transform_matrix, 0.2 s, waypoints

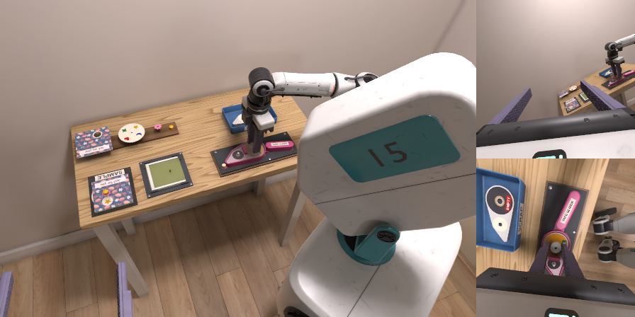R 495 -233 850, 0 -1 -100, -91 42 0, 32. L 349 382 1202, 84 -53 -9, -53 -78 -33, 128. Base. Camera 89 349 1667, 39 -48 -78, -75 -66 4
right matrix: -0.417 -0.909 0.000 0.495 -0.909 0.417 -0.005 -0.233 0.005 -0.002 -1.000 0.850; gripper: 0.032
left matrix: -0.101 -0.533 0.840 0.349 -0.325 -0.780 -0.534 0.382 0.940 -0.327 -0.095 1.202; gripper: 0.128
base: 0.000 0.000 0.000

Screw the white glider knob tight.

right matrix: 0.365 -0.931 0.003 0.494 -0.931 -0.365 -0.004 -0.234 0.005 -0.002 -1.000 0.850
